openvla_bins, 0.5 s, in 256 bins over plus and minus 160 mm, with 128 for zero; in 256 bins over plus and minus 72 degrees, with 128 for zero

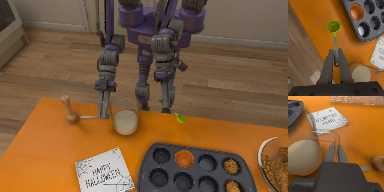R -171 76 878, -10 98 -15, -99 -8 14, 9. L 92 31 878, 9 95 29, -51 29 -81, 12. Camera 756, 0 -69 -72

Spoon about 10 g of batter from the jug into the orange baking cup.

130 126 126 129 127 130 1 159 118 96 143 43 102 26
